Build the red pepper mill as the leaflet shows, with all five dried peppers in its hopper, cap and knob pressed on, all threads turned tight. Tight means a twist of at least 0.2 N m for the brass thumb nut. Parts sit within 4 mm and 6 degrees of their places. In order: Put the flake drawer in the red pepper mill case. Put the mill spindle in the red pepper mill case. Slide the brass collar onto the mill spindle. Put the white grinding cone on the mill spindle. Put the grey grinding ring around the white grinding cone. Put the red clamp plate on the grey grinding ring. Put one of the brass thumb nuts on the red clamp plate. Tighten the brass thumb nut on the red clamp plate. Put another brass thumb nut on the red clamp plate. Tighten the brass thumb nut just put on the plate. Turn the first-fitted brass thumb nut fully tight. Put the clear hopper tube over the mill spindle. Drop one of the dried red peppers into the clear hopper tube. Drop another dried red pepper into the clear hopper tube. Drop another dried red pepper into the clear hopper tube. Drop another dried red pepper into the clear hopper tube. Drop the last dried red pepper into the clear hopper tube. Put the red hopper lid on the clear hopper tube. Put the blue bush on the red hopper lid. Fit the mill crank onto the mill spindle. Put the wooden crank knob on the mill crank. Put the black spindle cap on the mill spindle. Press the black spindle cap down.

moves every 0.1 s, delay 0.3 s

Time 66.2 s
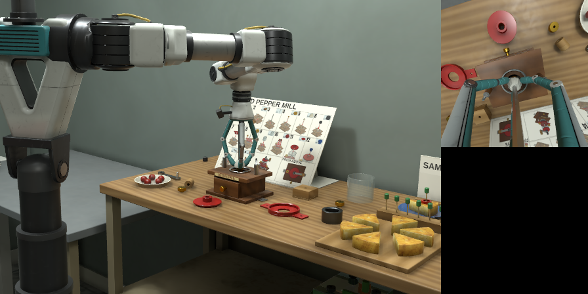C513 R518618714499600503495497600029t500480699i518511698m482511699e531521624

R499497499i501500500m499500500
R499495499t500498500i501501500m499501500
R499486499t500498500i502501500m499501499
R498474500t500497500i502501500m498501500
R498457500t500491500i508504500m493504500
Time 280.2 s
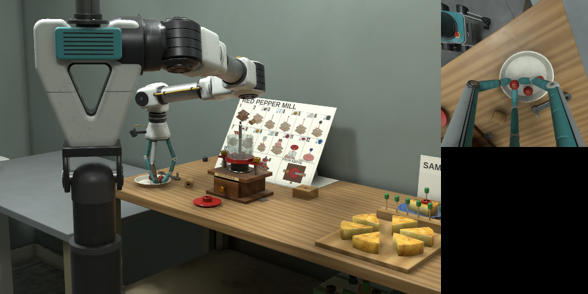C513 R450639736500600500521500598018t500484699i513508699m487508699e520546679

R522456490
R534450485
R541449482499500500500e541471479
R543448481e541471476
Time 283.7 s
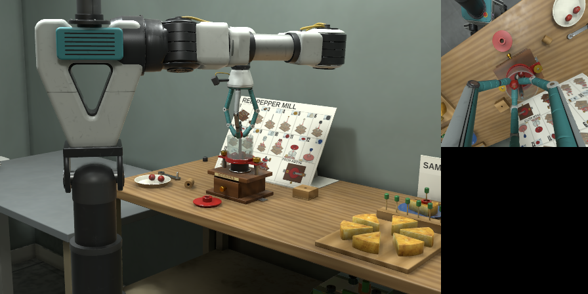C513 R517593710500600500521500598017t500484699i513508699m488508699e566521632

Rt500498500i501501500m498501500
R499495499t500498500i501501500m498501500
R498487498t500494500i504503500m495503500
R497475499t500489500i510505500m490505500
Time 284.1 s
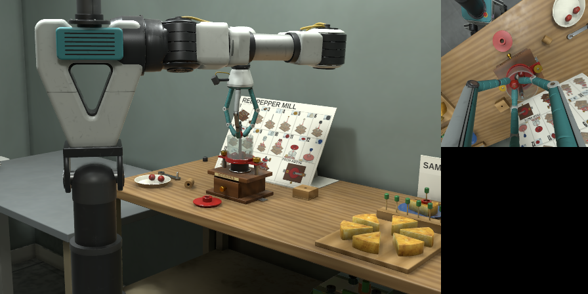C513 R517592710500600500521500598021t500483699i515509699m486508699e566521632

R493460502500499500500t500489500i511506500m489506500
R485452506500498500500
R471466514500495500500
R458489521500493500500t500499500e483499538
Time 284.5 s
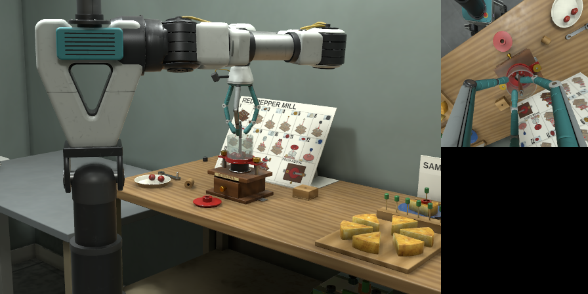C513 R517589710500600500521500598033t500476699i519512700m481511699e566520632

R450513525500492500500e479503541
R448527526500493500500e477506540
R449535525500493500500e475512539
R449537525501493500500e473514538
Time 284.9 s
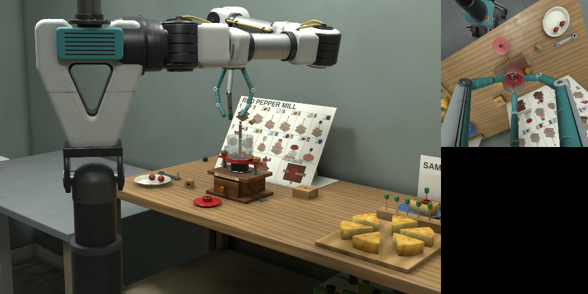C513 R509578714500600500517500599050t500469699i527516700m473516699e562520641

R450538525501492500500
R449538525501492500500
R450538525501492500500
R450538525501492500500
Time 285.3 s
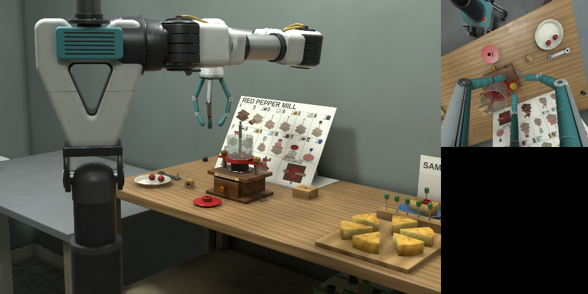C513 R492588723500600499509501600050t500469699i527516700m473516699e553522655

R450538525501492500500
R450538524501493500500
R450538525501493500500e456519529
R450538525501493500500e454518527
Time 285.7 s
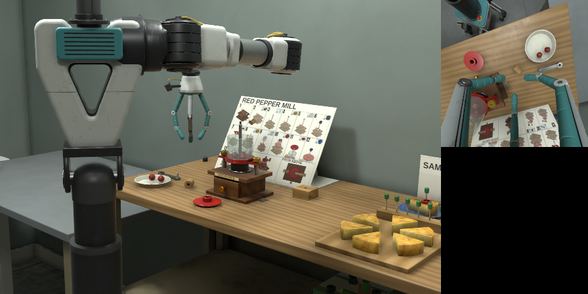C513 R476601732500600500499500600050t500469699i527516700m473516699e541528668

R450537525501492501500e452518525
R452536524501492500500e451518522
R460533519501494500500
R469528514501496500500
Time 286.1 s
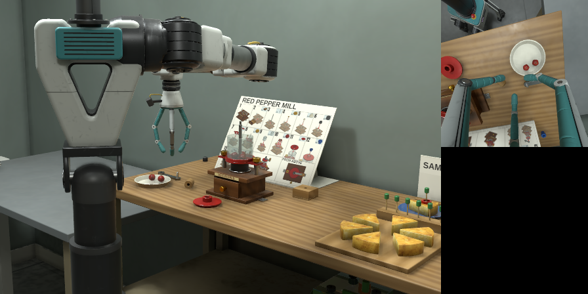C513 R460615741500600499491501600050t500469699i527516700m473516699e526535678

R482520508
R491514503501498501500
R496509500
R498505499
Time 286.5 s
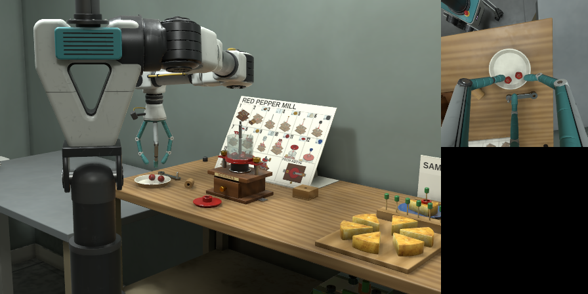C513 R446626749500600499484501599050t500469699i527516700m473516699e511540685

hold
hold
hold
R500506499t500502500i498498500m502499500
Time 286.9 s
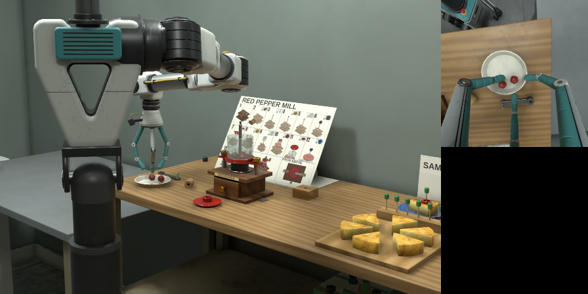C513 R443631750500600500482500598050t500469699i527516700m473516699e508543685

R500513499t500505500i496497500m504498500
R499518498i496497500
R499516498t500505500i495498500m504498500
R499512498t500504500i495498500m504498500
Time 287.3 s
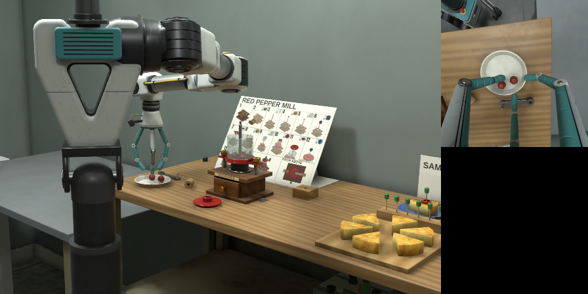C513 R443632750500600500482500598048t500470699i526515700m474515699e508543685

R500508499t500504500i496498500m504498500
Rt500502500m502499500
Rt500506498i492495497m507496498
R499500499t500510497i487493496m512493496
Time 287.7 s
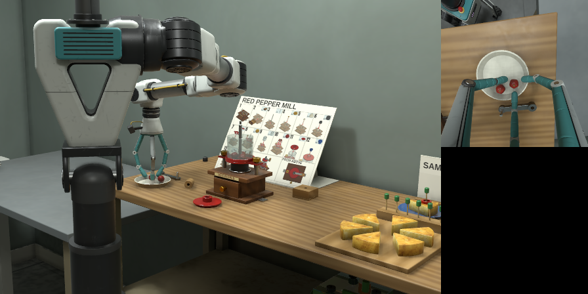C513 R443637750500600500482500598035t500476699i520512700m479512699e507546685

Rt500499501i501501501m499500501
Ri506503502
Rt500495502i507504502m495503502
Rt500503499i496497499m504498499
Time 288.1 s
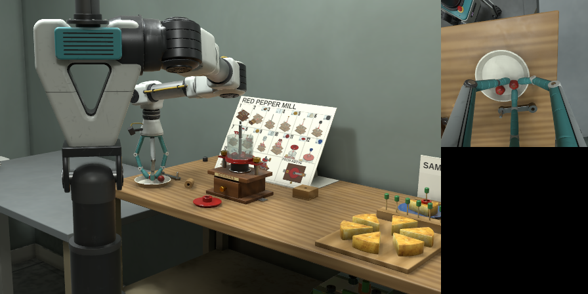C513 R443638750500600500482500598020t500482698i513508697m486508697e507546685

Rt500509497i489494497m510494497
Rt500512496i484491495m515492495
hold
R499492498t500508498i488493496m511494496
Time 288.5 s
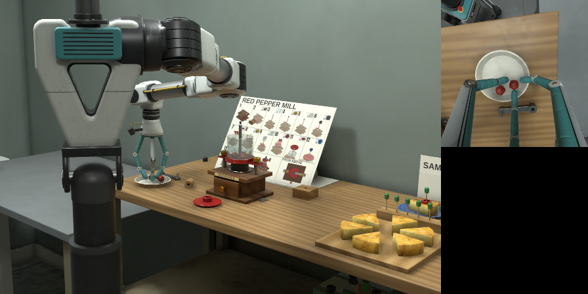C513 R443638750500600500482500598025t500480699i516509699m484509699e507546685

R499480498
R499463499e506482503
R499447499t500508498e508475504
R500436499e509470504
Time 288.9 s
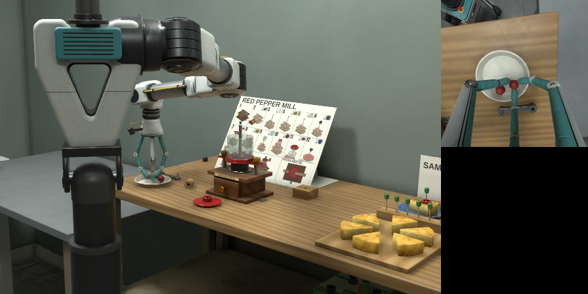C513 R443638750500600500482500598019t500483698i513507698m487508698e507546685

R499431498
R500430498
R500430498
R504431496499502499500
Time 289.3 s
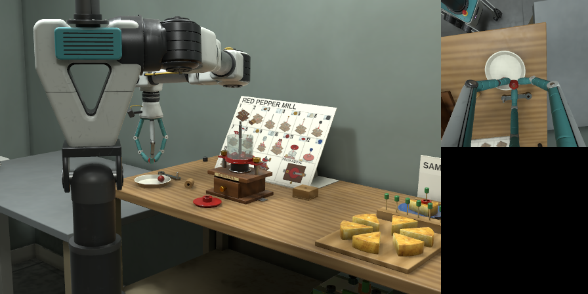C513 R443621750499600500482499598019t500483698i513507698m487508698e510539686

R511433493499504499500e510470499
R524442488500508499500e524474491
R539456482500512500500e536482484
R552474476500515500500e548490475
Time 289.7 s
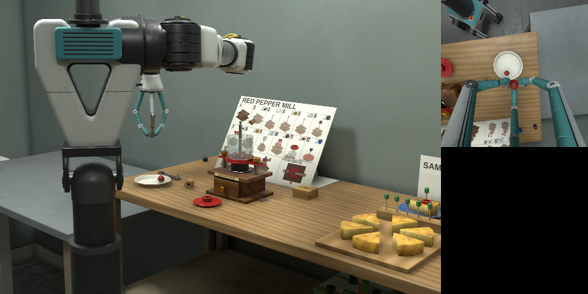C513 R444598749500600500483500599019t500483698i513507698m487508698e512530687

R559488474499517500500
R562497473499519500500
R562501472499519500500
R562504472500519500500
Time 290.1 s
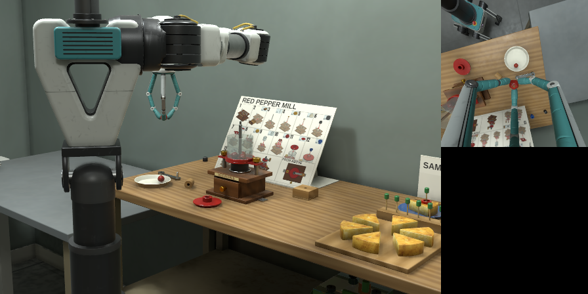C513 R457585744500600501496499600019t500483698i513507698m487508698e522523682

R562504472500519499500
R563504472500519499500
R563504472499519500500e541496452
R562504472499519500500
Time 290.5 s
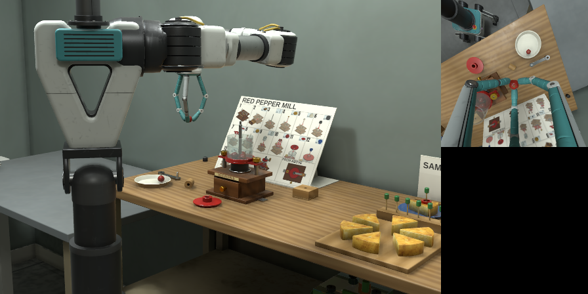C513 R479585735499600501518500598019t500483698i513507698m487508698e540523670

R561503472499519500500
R555505474500517499500
R545507479500514499500
R531509485500510500500
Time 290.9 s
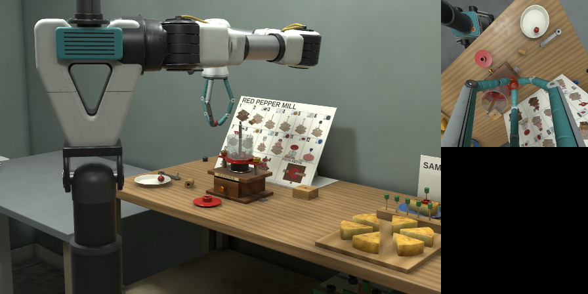C513 R500587726499600500539500592019t500483698i513507698m487508698e553522654

R516510492
R507509496
R501506498
hold
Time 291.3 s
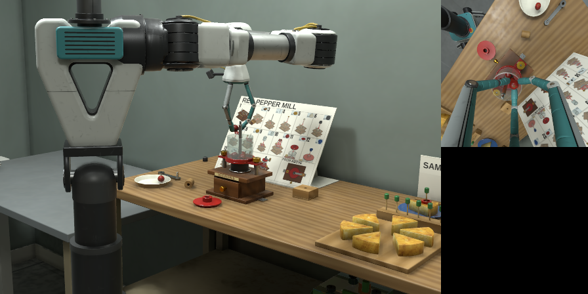C513 R515590720500600500553500585019t500483698i513507698m487508698e561521642

hold
hold
R499498499t500506499i491494497m508495498
Rt500502499i497498499m503498499
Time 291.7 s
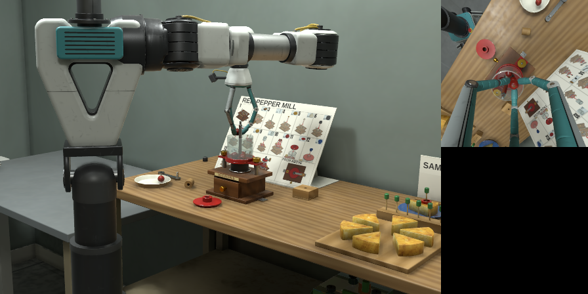C513 R516592720500600500554500584019t500483698i513507698m487508698e562521640

R499497499t500499500i501500500m499500500
Rt500499500i501501500m499501500
R499496499t500498500i501501500m498501500
R499495499t500498500i502501500m498501500
R497487501t500494500i506504500m495503500
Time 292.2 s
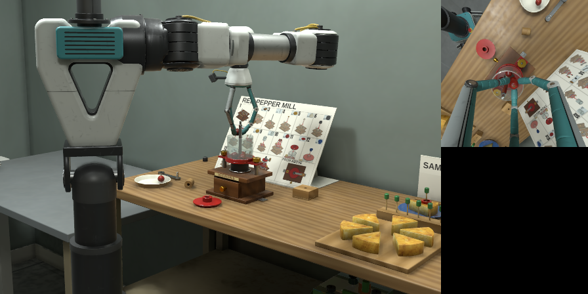C513 R516592720500600500554500584021t500482698i514508699m486508698e562521640

R494481506500501499500t500489501i511506501m490506501
R483487520500505499500t500491501i510506501m491506501
R472500534500508500500m493504501
R462514542500510500500t500498500e471508546
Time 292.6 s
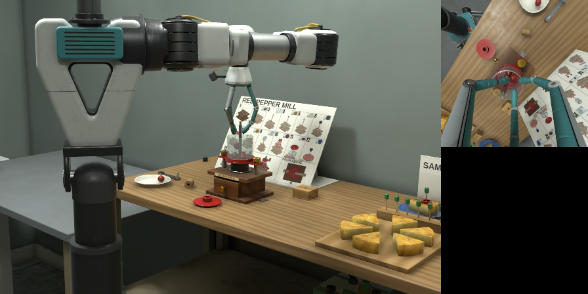C513 R516591720500600500554500584027t500479698i517510699m483510698e562521640

R457523544500511500500e467509547
R452527539501511500500
R449529535501512500500
R446530529501512500500i501500500
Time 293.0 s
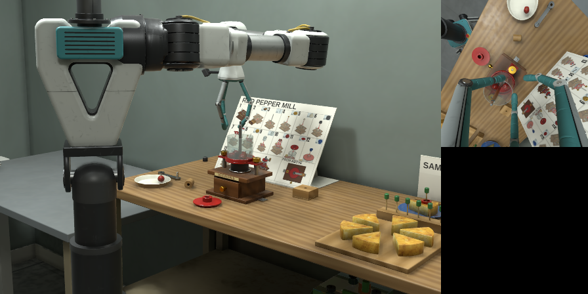C513 R508590729500600500560501580048t500470699i526515700m474515700e556523651

R443531524501512500500
R441531518501512499500
R439530512501512500500
R438530506501512500500
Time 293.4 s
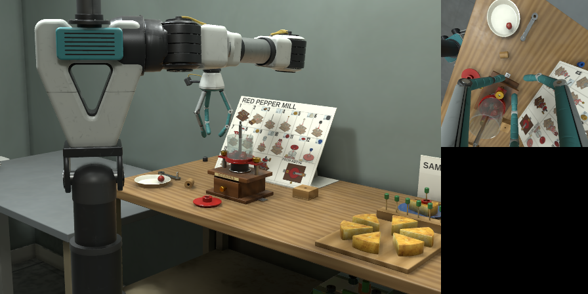C513 R492599742500600499570501571049t500469699i527515700m473515700e543527666

R438530501501511500500e464516521
R441533496501510500500
R447536493501509500500
R460538492501507500500
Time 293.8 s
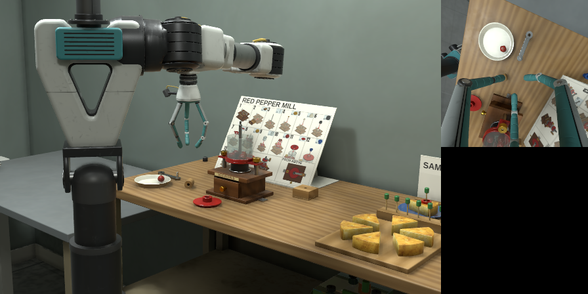C513 R473610748500600499579500561049t500469699i527515700m473515700e530533676

R474536493
R487528496
R494519497500501501500
R497510498
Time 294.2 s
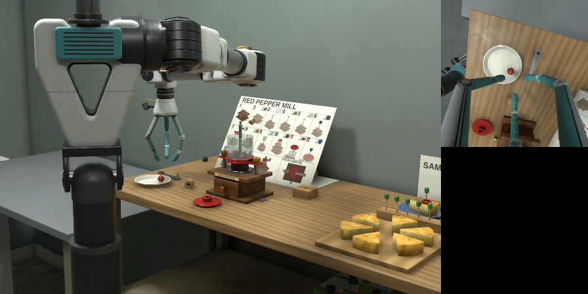C513 R455622746501600500585500552049t500469699i527515700m473515700e519539681

R498505499
R499501499
hold
hold
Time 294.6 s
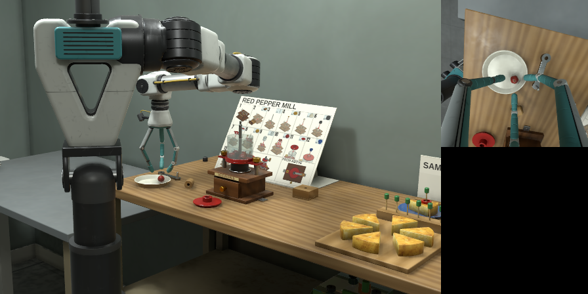C513 R451630746500600500586500550049t500469699i527515700m473515700e516543682

hold
R500506499t500505500i495498500m505498500
R501513498t500509500
R501518498t500504500i495497500m505497500
R500516498t500504500i495497500m504497500e497505500
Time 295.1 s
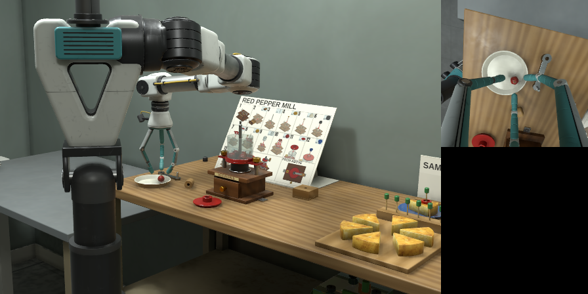C513 R451631746500600500587500550049t500469699i527515700m473515700e516543682

R499512499t500503500i495497499m505497499
R499508499t500508498i491495497m509495497
Rt500500501i499499500m501499500
Rt500499501i502501501m498501501
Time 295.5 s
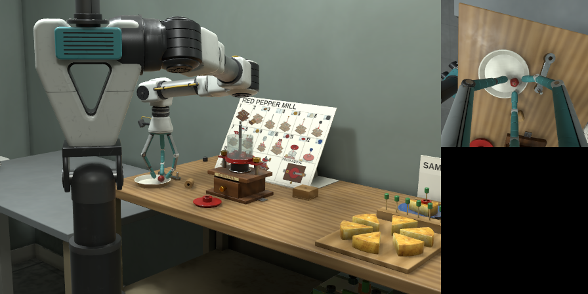C513 R452636745500600500587501550036t500475699i521512700m479512700e516546681

hold
hold
Rt500504500i498499500m501499501
Rt500506500i493496500m503498501
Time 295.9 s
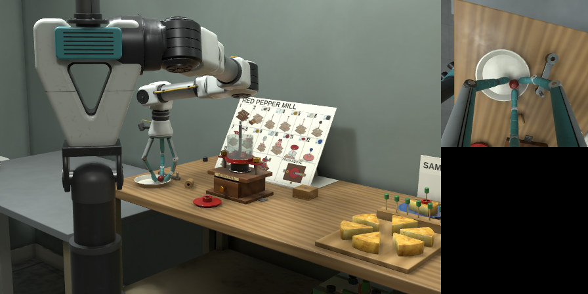C513 R452639746500600500587500550028t500478700i517510699m483510699e515546681

Rt500506500i496498500m504498500
Rt500506500i496498500m505497500
Rt500502499i498499499m503499499
Rt500505498i492495497m508496497
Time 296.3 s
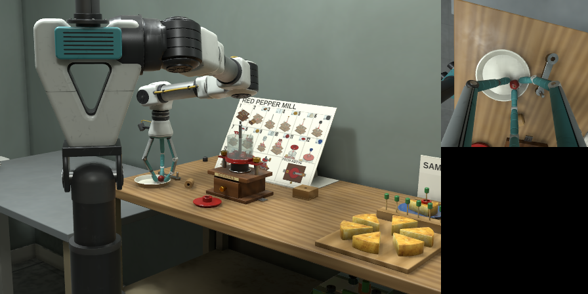C513 R452639746500600500587500550022t500483700i515508700m484509700e515546681

Rt500509496i487492495m513492495
Rt500511496i485491494m515491494
R499496499i485492495
R499486499
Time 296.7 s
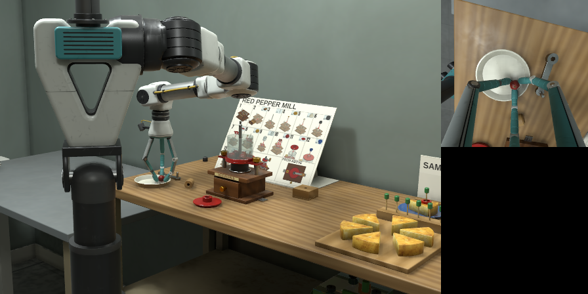C513 R452639746500600500587500550019t500485699i514508699m486508700e515546681

R500472499
R500455497
R503443494
R507437486e520472497
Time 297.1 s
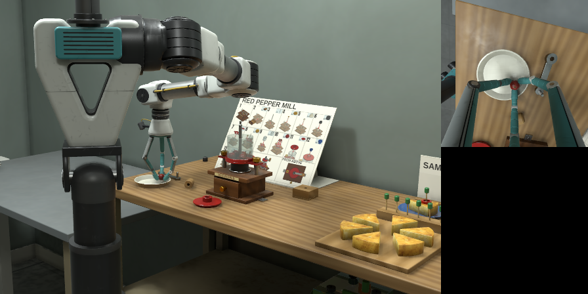C513 R452636746500600500586500550017t500486699i513507699m486508699e515546681

R513438477
R521446466
R527455457
R534465452
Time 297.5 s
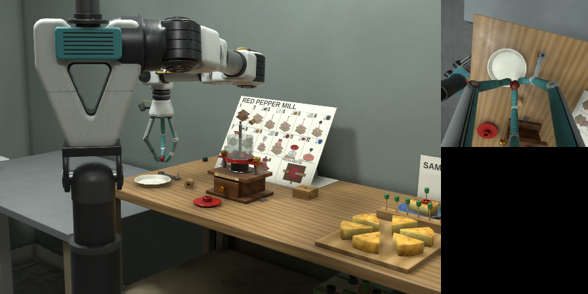C513 R453619743500600500587500550017t500486699i513507699m486508699e520539681

R539471451
R545474454
R550475459
R554475465
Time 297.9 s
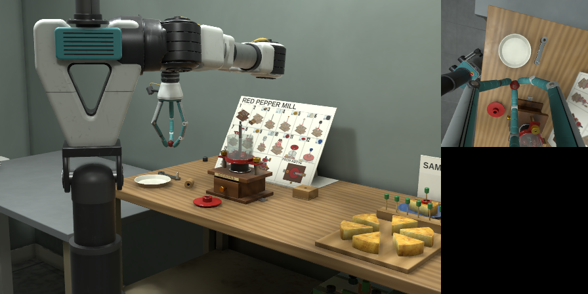C513 R463604730500600501587500550017t500486699i513507699m486508699e533532674

R557476471
R559476477
R562476483t500509497i485493494
R563477490
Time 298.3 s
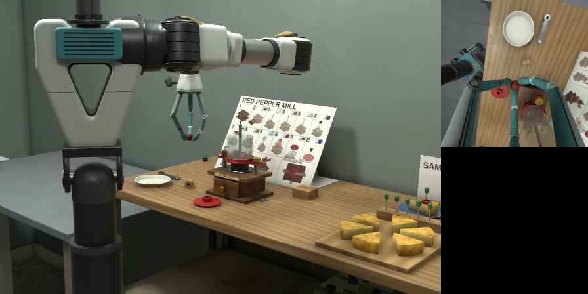C513 R480596717499600501587500550017t500486699i513507699m486508699e549527660

R561481495
R551493499500500499500
R537505500
R521512500
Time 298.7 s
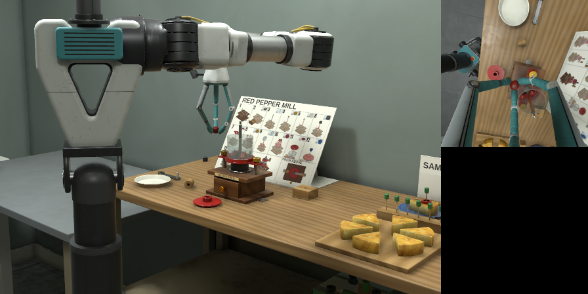C513 R501589712499600500586500550017t500486699i513508699m486508699e560523644

R510512499
R503509499
R500505499
hold
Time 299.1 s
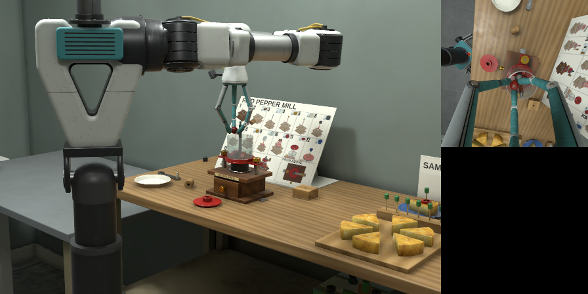C513 R513590712500600500586500550017t500486699i513508699m486508699e564521636

hold
hold
hold
hold
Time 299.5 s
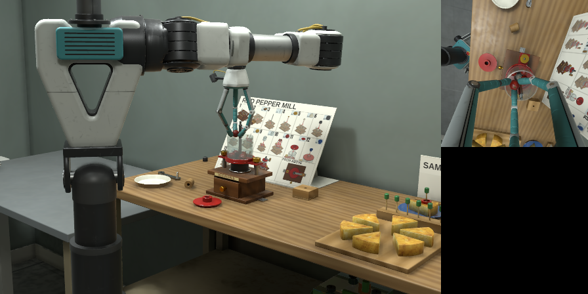C513 R514593712500600500587500550017t500486699i513508699m486508699e564522636

Rt500507498i489495496m511494496
R499497499t500502500i496498499m504498499
Rt500499500i501500500m499500500
R499496499t500499500i501501500m499501500
Rt500498500i501501500m499501500
R498495498t500498500i502501500m498501500
R498487497t500494500i505503500m496502500
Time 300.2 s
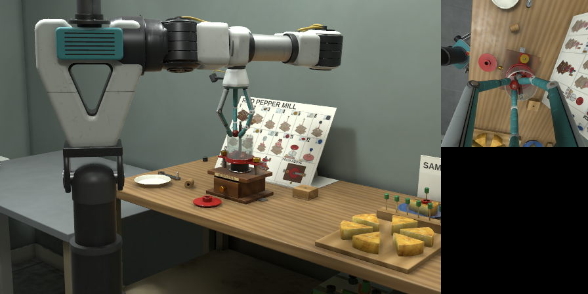C513 R514592712500600500586500550020t500484699i514508699m485508700e564522636

R496479495500498500500t500489500i510505500m491505500
R490479488500492500500t500488500i510506500m490506500
R483486480500485500500
R477501473500480500500t500496500i504502500
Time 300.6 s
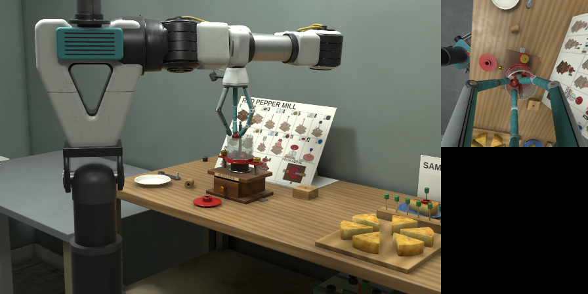C513 R513591712500600500586500550026t500481699i516510699m482510700e564521636

R475514470500478500500
R474524469500477500500
R473528470500476500500
R473532469499476500500
